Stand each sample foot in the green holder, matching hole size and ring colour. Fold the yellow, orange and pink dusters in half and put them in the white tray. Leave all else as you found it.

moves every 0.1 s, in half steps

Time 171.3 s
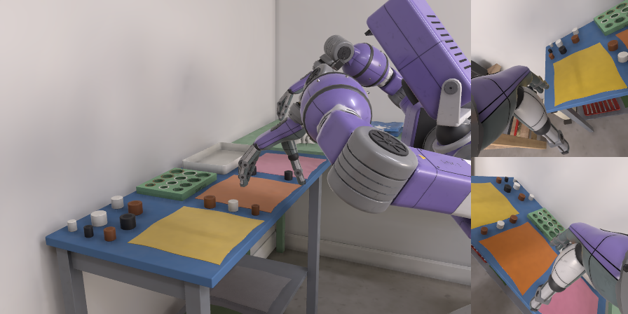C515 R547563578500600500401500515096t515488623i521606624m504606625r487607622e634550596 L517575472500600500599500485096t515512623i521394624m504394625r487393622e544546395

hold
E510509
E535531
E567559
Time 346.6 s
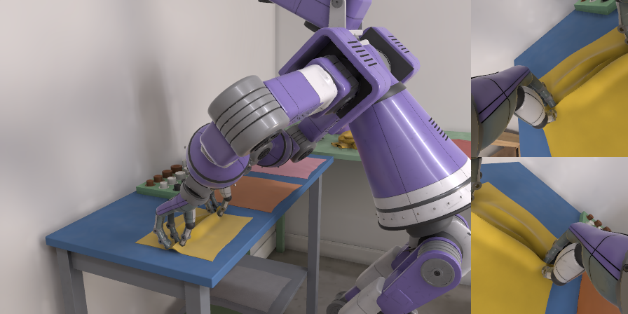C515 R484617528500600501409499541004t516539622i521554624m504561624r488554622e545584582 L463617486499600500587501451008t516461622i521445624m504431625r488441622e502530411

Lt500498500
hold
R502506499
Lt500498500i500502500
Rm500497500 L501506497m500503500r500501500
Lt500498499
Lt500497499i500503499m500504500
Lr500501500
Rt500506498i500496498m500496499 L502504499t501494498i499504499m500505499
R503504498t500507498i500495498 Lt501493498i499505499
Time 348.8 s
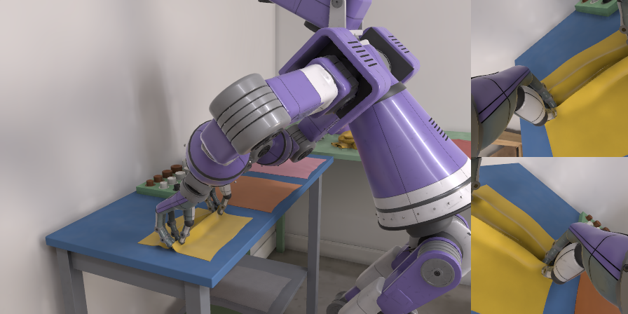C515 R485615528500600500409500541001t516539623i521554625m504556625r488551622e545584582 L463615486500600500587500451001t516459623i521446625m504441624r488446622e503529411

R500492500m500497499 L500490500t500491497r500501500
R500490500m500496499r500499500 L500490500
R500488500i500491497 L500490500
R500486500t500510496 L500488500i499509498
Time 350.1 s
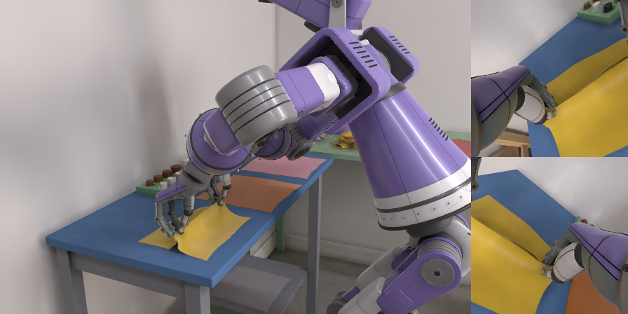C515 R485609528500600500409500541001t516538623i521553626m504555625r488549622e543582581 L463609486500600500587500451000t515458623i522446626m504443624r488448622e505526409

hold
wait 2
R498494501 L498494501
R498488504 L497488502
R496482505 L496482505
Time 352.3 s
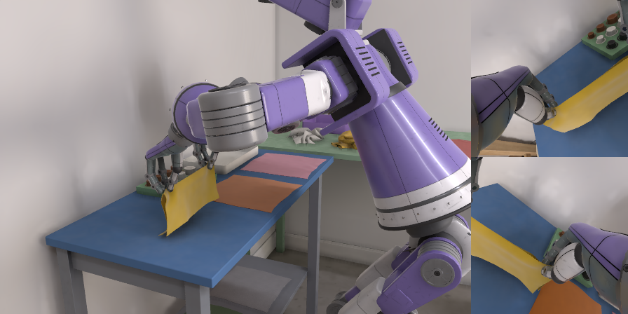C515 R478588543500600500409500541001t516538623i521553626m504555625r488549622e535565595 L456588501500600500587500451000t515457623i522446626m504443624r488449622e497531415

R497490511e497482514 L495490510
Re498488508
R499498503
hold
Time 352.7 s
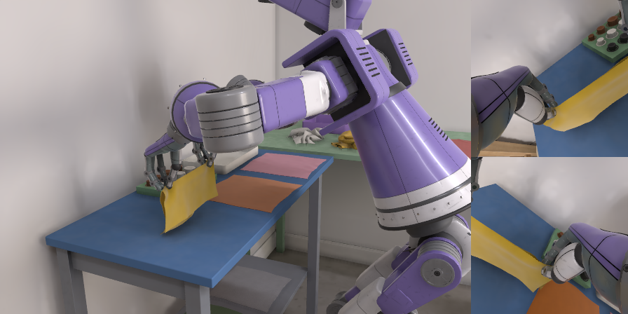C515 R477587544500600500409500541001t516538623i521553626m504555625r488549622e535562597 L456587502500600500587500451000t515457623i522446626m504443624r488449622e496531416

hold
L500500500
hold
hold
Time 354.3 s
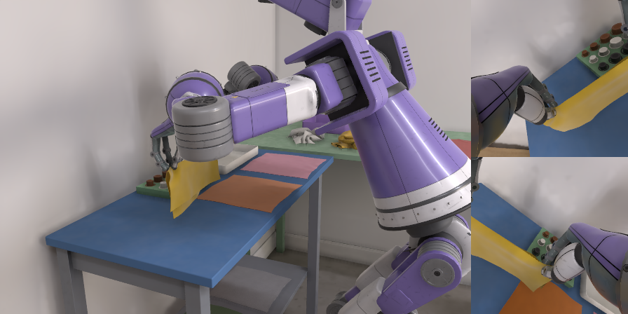C515 R479579559500600500409500541001t516538623i521553626m504555625r488549622e540552610 L458578517500600500587500451000t515457623i522446626m504443624r488449622e484537428

R504486526 L504486526
R501490518 L502490520
R502494511 L502494511
R500498504
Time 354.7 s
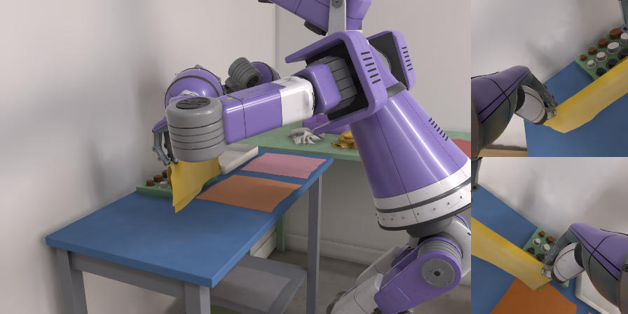C515 R480577563500600500409500541001t516538623i521553626m504555625r488549622e542551613 L458577520500600500587500451000t515457623i522446626m504443624r488449622e481539433

hold
hold
hold
B500498500
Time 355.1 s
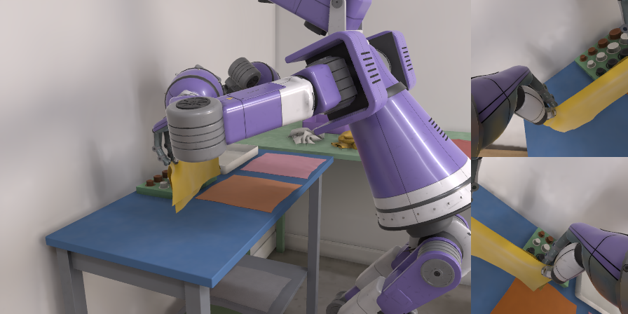C515 R480577562500600500409500541001t516538623i521553626m504555625r488549622e542551613 L458577520500600500587500451000t515457623i522446626m504443624r488449622e481539433

B500494500
B501490500
B501486500
B501482500
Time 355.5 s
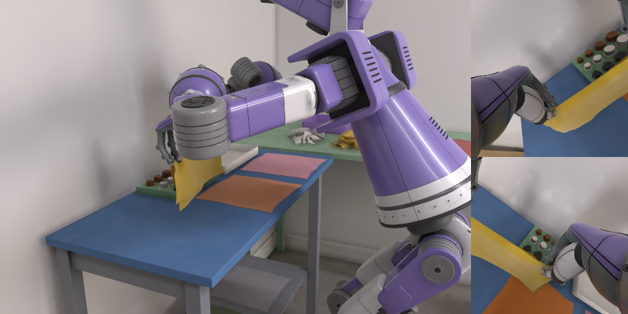C515 R482577567500600500409500541001t516538623i521553626m504555625r488549622e543551616 L460577524500600500587500451000t515457623i522446626m504443624r488449622e483539436

B501478500
B502474500
B502472500
B502469500
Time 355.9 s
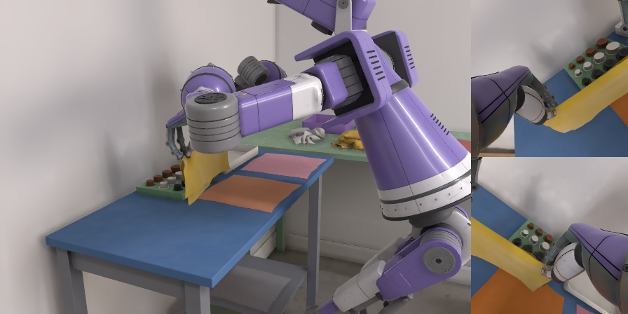C515 R487577577500600500409500541001t516538623i521553626m504555625r488549622e548551626 L465577535500600500587500451000t515457623i522446626m504443624r488449622e488539446

B502467499
B502465499
B502463500
B503462500
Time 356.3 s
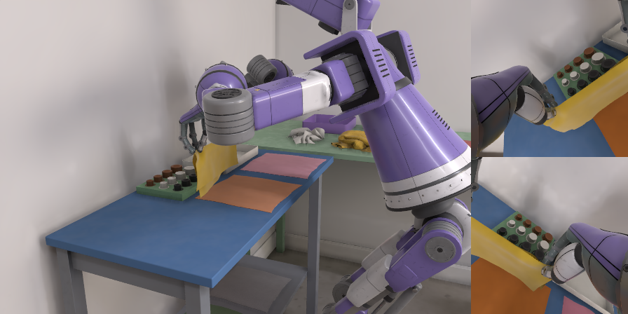C515 R494577591500600500409500541001t516538623i521553626m504555625r488549622e555551639 L473577549500600500587500451000t515457623i522446626m504443624r488449622e495539459

B503462500
B502462500
B502461500
B502463499
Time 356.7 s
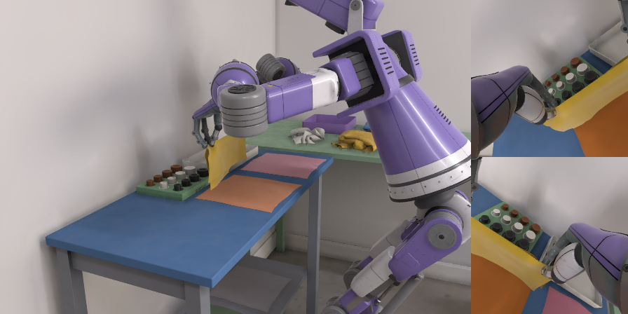C515 R502577606500600500409500541001t516538623i521553626m504555625r488549622e563551654 L480577564500600500587500451000t515457623i522446626m504443624r488449622e502539474

B502464499
B502466500
B503468500
B502470500
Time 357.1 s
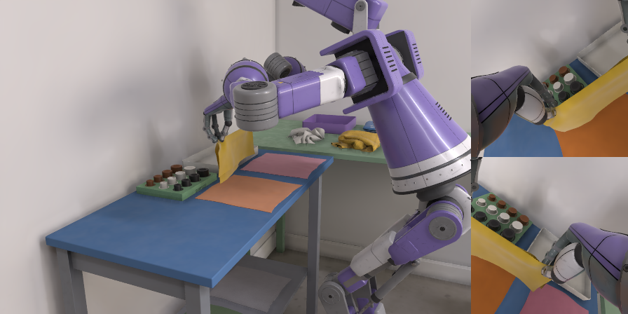C515 R508577619500600500409500541001t516538623i521553626m504555625r488549622e570551668 L487577577500600500587500451000t515457623i522446626m504443624r488449622e509539488

B502473500
B502476500
L499500498 B501479500
B501483500
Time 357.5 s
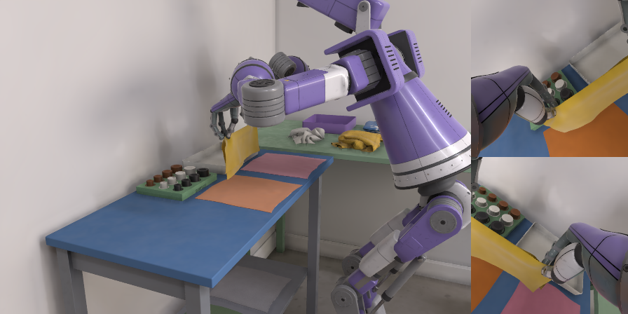C515 R513577628500600500409500541001t516538623i521553626m504555625r488549622e575551677 L491577586500600500587500451000t515457623i522446626m504443624r488449622e514539497

B501487500
B501491500
B500495500
hold
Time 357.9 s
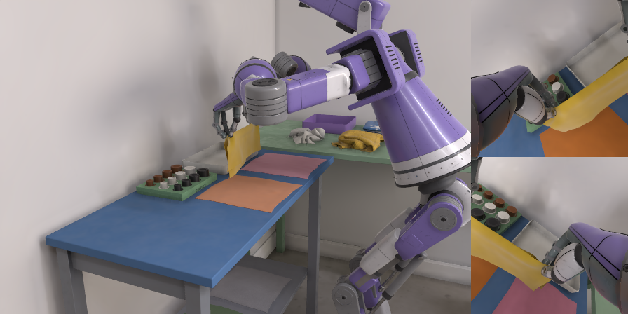C515 R514577631500600500409500541001t516538623i521553626m504555625r488549622e577551681 L493577589500600500587500451000t515457623i522446626m504443624r488449622e516539501

hold
hold
hold
hold
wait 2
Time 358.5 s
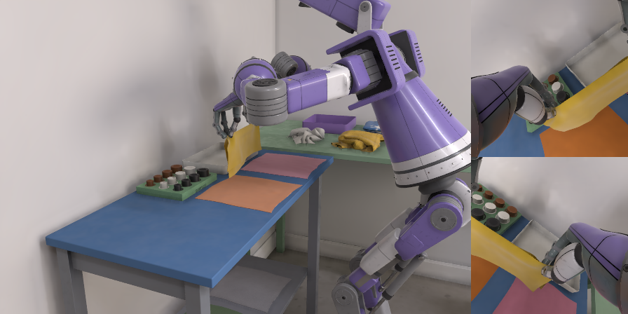C515 R514577631500600500409500541001t516538623i521553626m504555625r488549622e577551681 L493577589500600500587500451000t515457623i522446626m504443624r488449622e516539501

hold
hold
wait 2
R501500506 L501500506
R504498514 L504498514
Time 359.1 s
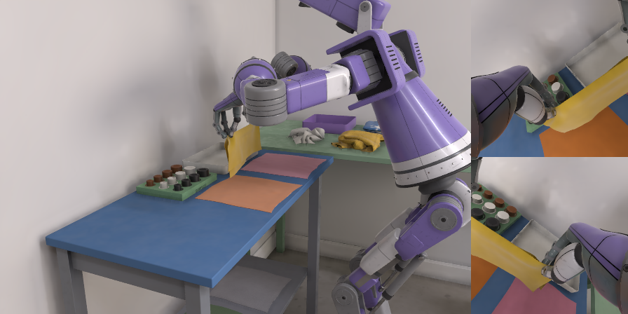C515 R514577631500600500409500541001t516538623i521553626m504555625r488549622e577551681 L493577589500600500587500451000t515457623i522446626m504443624r488449622e515539501

R504498521 L504498521
R505498523 L504498521
R506498525 L506498525
R505496527 L505498527
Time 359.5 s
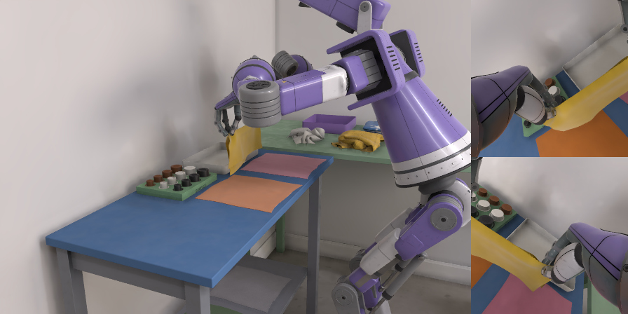C515 R515576637500600500409500541001t516538623i521553626m504555625r488549622e580551684 L494576594500600500587500451000t515457623i522446626m504443624r488449622e513541507

R505496532 L507498531
R506498534 L506496534
R507498535 L507496535
R507496538 L508496537
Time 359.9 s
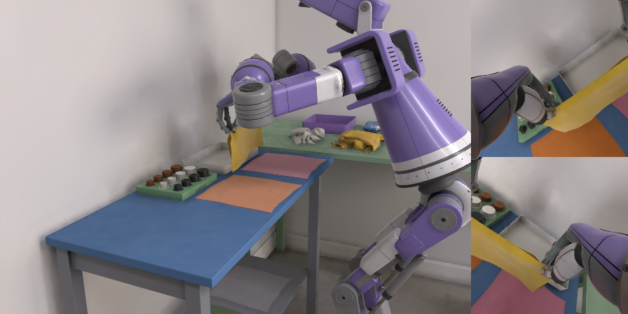C515 R517575644500600500409500541001t516538623i521553626m504555625r488549622e585550688 L495575602500600500587500451000t515457623i522446626m504443624r488449622e509543515

R508496540 L508496540
R509496541 L509496541
R507496543 L509496541
R507494543e531488521 L507496543
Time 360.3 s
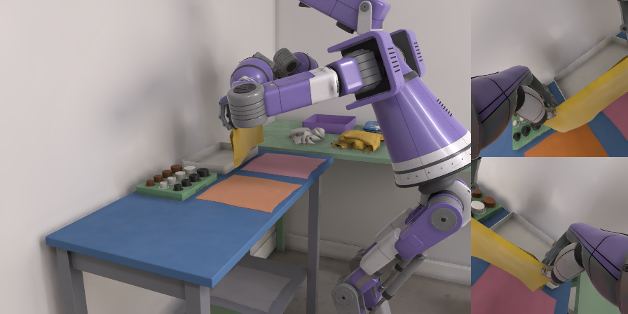C515 R518575653500600500409500541001t516538623i521553626m504555625r488549622e592550693 L497574611500600500587500451000t515457623i522446626m504443624r488449622e506544525

R507494543e531488521 L507496543
R507496543e530492519 L507496543500498500500e490496546
R501498544 L502496541
R493496542 L493496539
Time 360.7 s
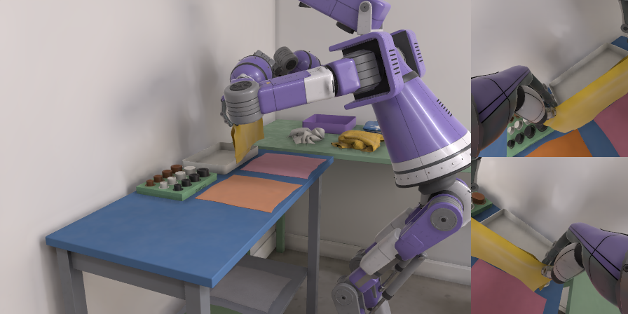C515 R519574662500600500409500541001t516538623i521553626m504555625r488549622e598547697 L498574620500600500588500452000t515457623i522446626m504443624r488449622e504544535

R484498535 L484498535
R477500532 L477498532
R474502527 L475500529
R475504524 L475504524
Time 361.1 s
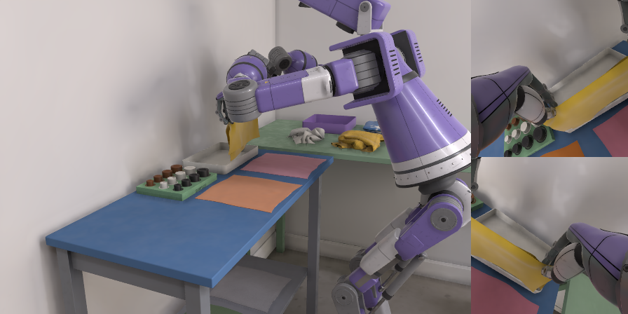C515 R514574669500600500409500541001t516538623i521553626m504555625r488549622e598547697 L493574627500600500588500452000t515457623i522446626m504443624r488449622e503544541

R479508520 L479512520
R486516515 L485518514
R492522510 L491522508
R496522505 L496522505
